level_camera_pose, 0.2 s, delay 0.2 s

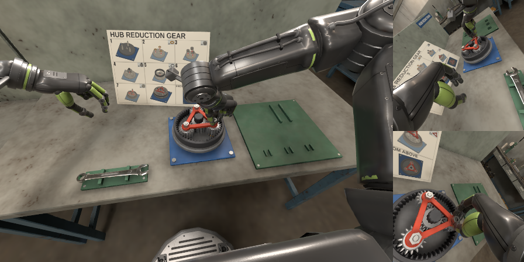R 60 377 365, 0 100 -1, 64 1 77, 9, tips 13 34 124, 23 59 125, 7 57 125, -11 43 56, -22 42 51. L -290 314 340, 16 98 8, -86 18 -48, 26, tips 15 -27 124, 23 -67 126, 6 -67 125, -10 -40 66, -21 -39 59. Base. Head -9 50. Camera 485, 0 77 64, 100 0 0
R515594341500600499564501577009t500500500i500500500m500500500r500500500l500500500 L427579335516598508414518452026t500500500i500500500m500500500r500500500l500500500 B500500500 E500500

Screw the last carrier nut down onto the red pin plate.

R515594342501600499600499503000t506510497i499496499m500498499r500499500l501500500 Lm500499500r500500499
